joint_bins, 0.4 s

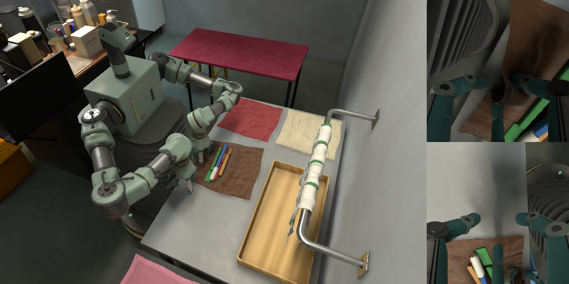R joints 95 48 -97 130 -121 103 91, 377 -196 834, 0 0 -100, -76 65 1, 59, tips 0 -38 147, 33 19 147, -33 19 147. L joints 74 11 -80 117 -145 128 118, 349 -12 793, -5 1 -100, 50 86 -2, 37, tips 0 32 144, 21 -12 142, -20 -11 142. Torso joints 248. Base. Camera 775 -720 1769, -31 61 -73, 91 41 -4

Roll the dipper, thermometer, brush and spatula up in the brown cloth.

128 128 128 128 128 128 128 107 128 128 128 128 128 128 128 128 128 128 128 128 128 128 128 128 154 128 144 129 138 123 130 115 121 129 128 128 128 128
